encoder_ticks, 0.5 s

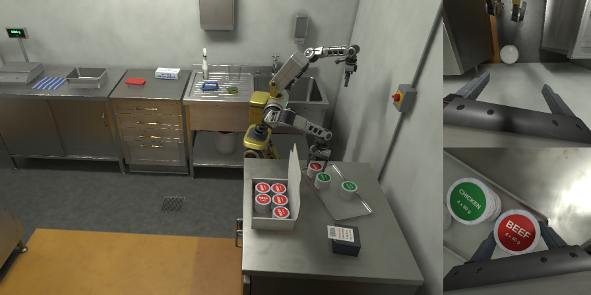R joints -30 131 16 117 -76 71 145, 363 -371 57, -7 -29 -96, -97 24 0, 84. L joints 149 21 -135 60 143 -106 24, 461 214 362, 0 0 -100, 0 100 0, 110. Torso joints 386. Base. Camera 307 -1984 1308, -25 77 -59, 95 31 0
1707,3536,2225,3381,1182,2861,3697,84,3744,2287,515,2731,3673,842,2325,110,386,0,0,2048

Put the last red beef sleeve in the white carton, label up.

1847,3525,2245,3378,1262,2989,3641,80,3746,2289,514,2737,3673,845,2327,110,388,0,0,2048
